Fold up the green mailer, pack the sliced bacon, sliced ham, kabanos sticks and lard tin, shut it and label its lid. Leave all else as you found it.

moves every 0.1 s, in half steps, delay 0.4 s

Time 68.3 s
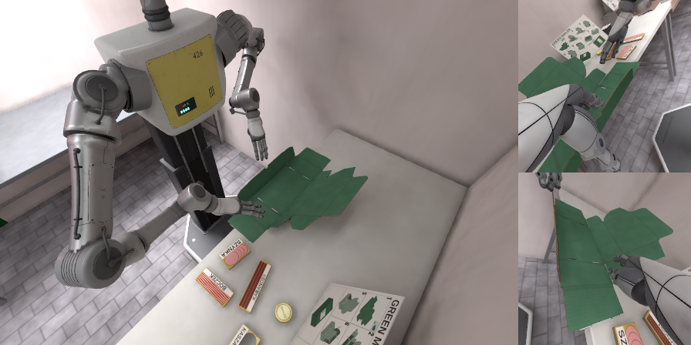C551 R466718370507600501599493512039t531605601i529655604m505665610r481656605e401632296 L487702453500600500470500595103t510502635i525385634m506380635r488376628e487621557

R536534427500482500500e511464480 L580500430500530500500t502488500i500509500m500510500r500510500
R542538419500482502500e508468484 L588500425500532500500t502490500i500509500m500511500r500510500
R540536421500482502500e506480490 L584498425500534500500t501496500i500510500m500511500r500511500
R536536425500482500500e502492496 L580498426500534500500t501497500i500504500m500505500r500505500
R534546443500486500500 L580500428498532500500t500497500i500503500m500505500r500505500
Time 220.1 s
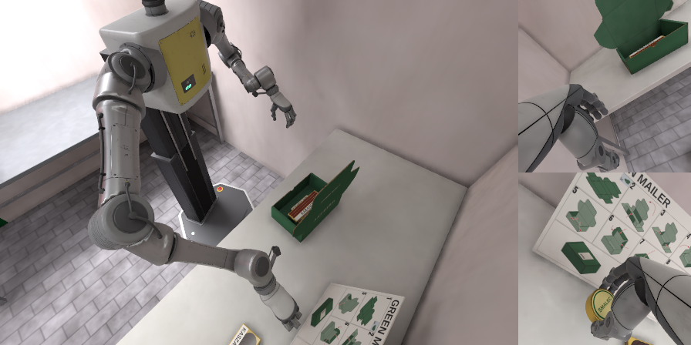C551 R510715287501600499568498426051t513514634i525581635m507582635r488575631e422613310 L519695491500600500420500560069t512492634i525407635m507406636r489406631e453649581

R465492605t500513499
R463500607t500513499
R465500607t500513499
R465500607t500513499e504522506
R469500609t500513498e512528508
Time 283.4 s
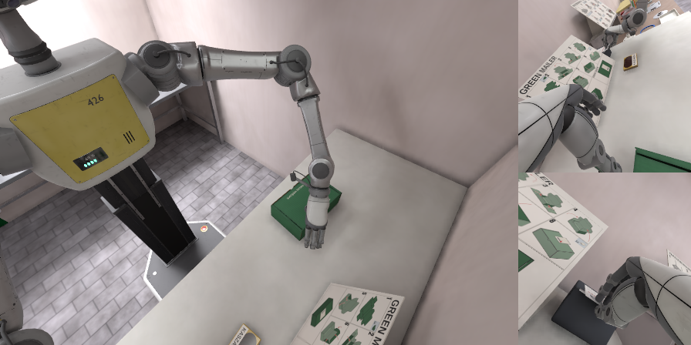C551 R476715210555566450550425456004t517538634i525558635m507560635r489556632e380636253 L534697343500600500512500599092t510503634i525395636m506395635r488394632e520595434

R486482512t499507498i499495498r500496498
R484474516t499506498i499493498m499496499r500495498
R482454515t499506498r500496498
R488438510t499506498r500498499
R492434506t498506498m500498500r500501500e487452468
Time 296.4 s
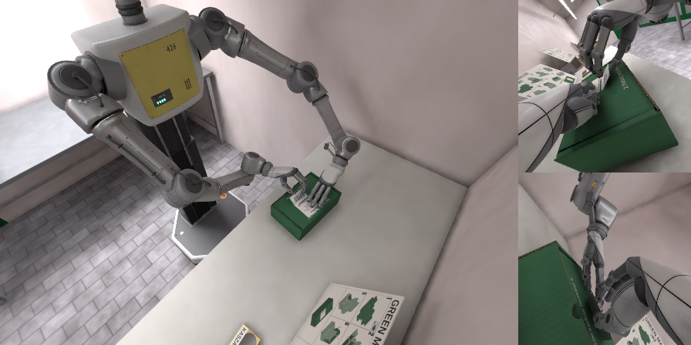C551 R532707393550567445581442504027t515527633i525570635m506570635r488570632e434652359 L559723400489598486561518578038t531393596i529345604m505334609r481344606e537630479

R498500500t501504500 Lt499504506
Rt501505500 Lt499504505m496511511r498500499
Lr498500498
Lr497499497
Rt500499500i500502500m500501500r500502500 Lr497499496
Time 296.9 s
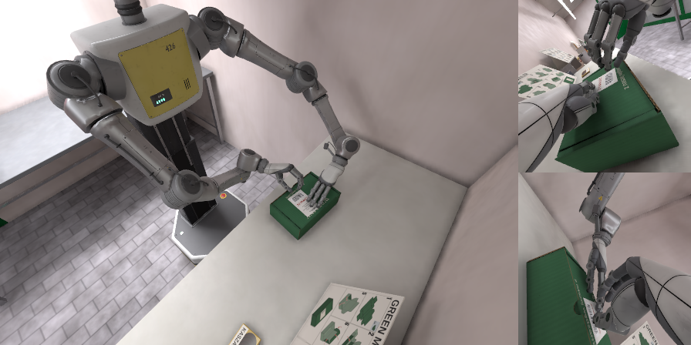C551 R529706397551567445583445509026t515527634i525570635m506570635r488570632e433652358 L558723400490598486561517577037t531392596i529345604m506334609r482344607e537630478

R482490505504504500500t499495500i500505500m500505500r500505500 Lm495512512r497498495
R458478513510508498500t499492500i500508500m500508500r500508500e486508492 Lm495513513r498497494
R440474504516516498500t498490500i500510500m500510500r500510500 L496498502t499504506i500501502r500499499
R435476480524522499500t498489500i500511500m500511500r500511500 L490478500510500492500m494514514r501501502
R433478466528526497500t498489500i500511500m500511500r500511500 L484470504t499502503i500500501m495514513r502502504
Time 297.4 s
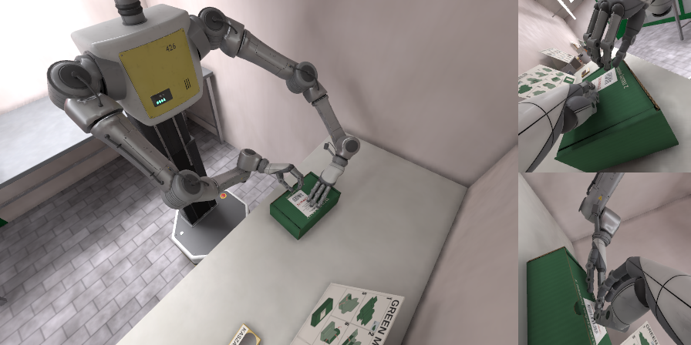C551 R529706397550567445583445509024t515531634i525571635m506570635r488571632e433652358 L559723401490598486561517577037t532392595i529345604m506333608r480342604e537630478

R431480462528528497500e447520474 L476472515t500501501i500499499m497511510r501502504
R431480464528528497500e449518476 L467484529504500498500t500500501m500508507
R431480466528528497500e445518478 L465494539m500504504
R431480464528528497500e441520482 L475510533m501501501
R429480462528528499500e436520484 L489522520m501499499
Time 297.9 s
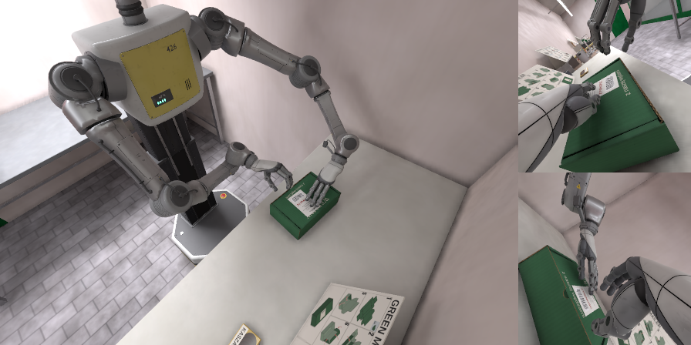C551 R513701394543576452582444484055t513515634i525587635m506587635r488587632e423656352 L557719401492599489562514577035t531395600i529345605m500342618r481342603e540625481

R429482462528528499500e436518486 L500534512m502498498r500500499
R431482462528528497500e436516488 L502538508m506499499
R453488473520520499500 L496516502m507501502r500500499
R478496485508510500500 L488488496m505503504
R494498496 L482474497m506504505r500500501
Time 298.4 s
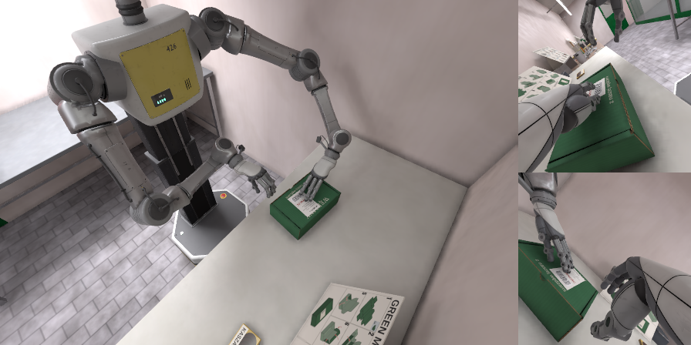C551 R495696386534587464573452451059t512513634i525589635m506589635r488589632e408661346 L552720408492599489561514578037t530395601i529345604m498340616r481343605e540623490

L478472509t500502502m505502503
L469480523t500501501m502498498
L467492533m499497496
L477510529r500500499
L491524518m499498498
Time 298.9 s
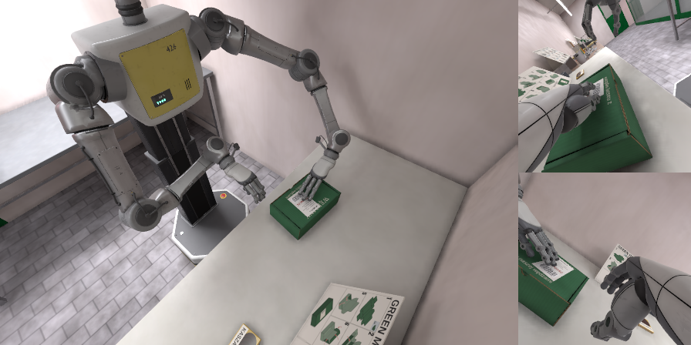C551 R487694381530591471566458438059t512513634i525589635m506589635r488589632e398663345 L550719408492599490562513578037t531395601i529345604m505338614r481343605e540623491

L502530510r500500499
L504530508
L502524506m499500500
Lm499503504r500501502
R498500500 L498514504t498505507m499505505r500501502
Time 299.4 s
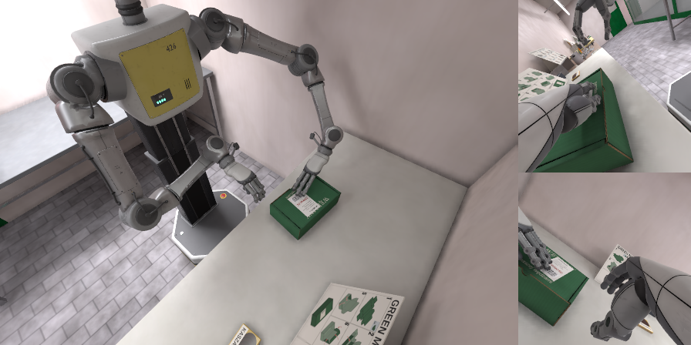C551 R487694382530591471566458438059t512513634i525589635m506589635r488589632e398663345 L546721415492599490562513577040t530395601i529345604m505334610r481344605e540621498

Lt498506508i500501501m499506506r500502503
L498510504t498507509m498506507
L494492500t497510512i500502502m498505505
L492466498t497511512m498504505r500503503
L498444500i500500501m499505506r500503503
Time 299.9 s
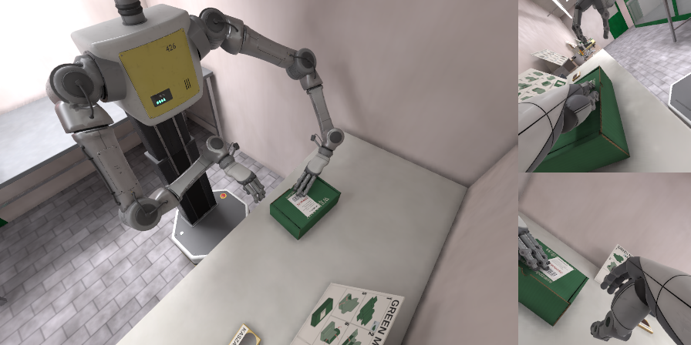C551 R487694381530591471566458438059t512513634i525589635m506589635r488589632e398663345 L546724415490599488562515577037t532390594i529344603m506330605r481341603e538625497

L506430504t499503504i500499500m500501502r500501500
L523434523t501498498m501500500r500499499
L547444545m501498498
L562454562t501496496
L566458566
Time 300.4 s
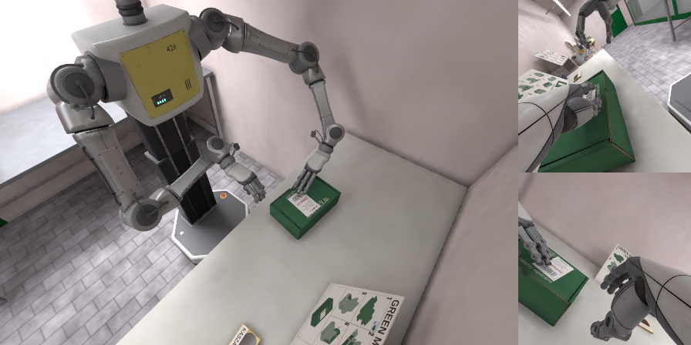C551 R487694381530591471566458438059t512513634i525589635m506589635r488589632e398664345 L546716415492599490562513578044t529400605i529345605m504336612r481345607e540620499

L566458566
L566458564
L547468545
hold
L500496502
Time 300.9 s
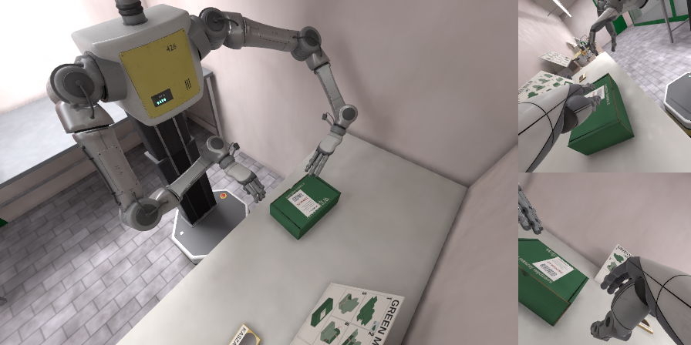C551 R487694382530591471566458438059t512513634i525589635m506589635r488589632e398663345 L560703429492599490562513577040t530396602i529345605m505334610r481344605e542609507

hold
hold
hold
hold
L496498500
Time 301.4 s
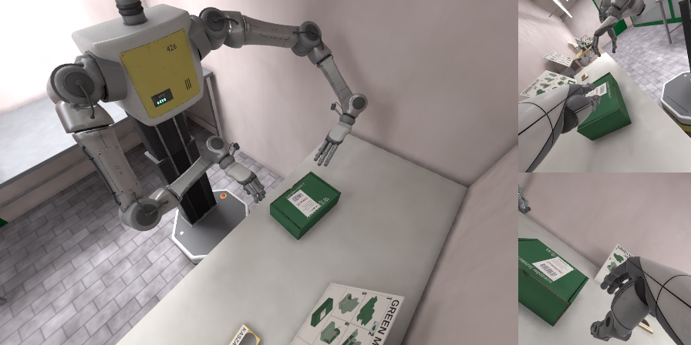C551 R487694381530591471566458438059t512513634i525589635m506589635r488589632e398663345 L569698436492599490562513577040t530396602i529345605m505334610r481344605e542605510

hold
hold
hold
hold
hold
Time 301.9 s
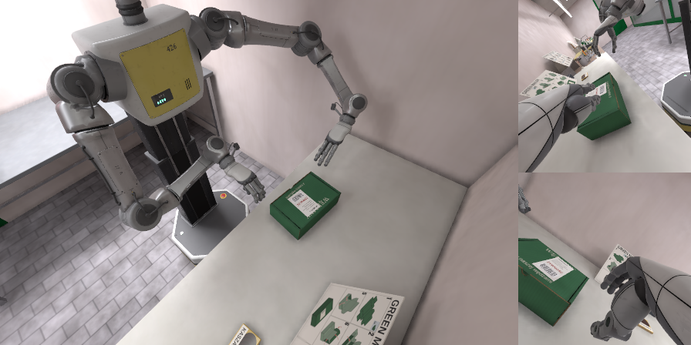C551 R487694381530591471566458438059t512513634i525589635m506589635r488589632e398663345 L569698436492599490562512578040t530396601i529345605m505334610r481344605e542605510

hold
hold
hold
hold
hold
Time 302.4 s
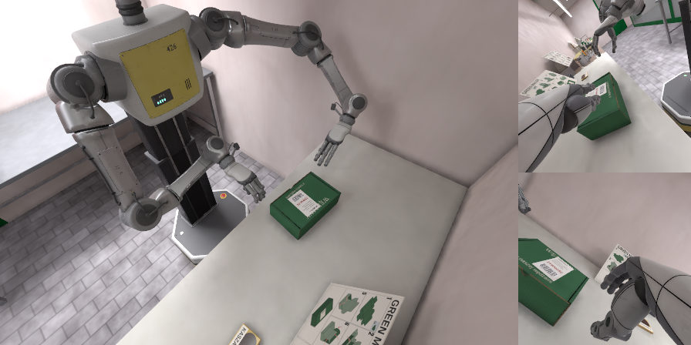C551 R487694381530591471566458438059t512513634i525589635m506589635r488589632e398663345 L569698436492599490562512578040t530396602i529345605m505334610r481344605e542605510

done
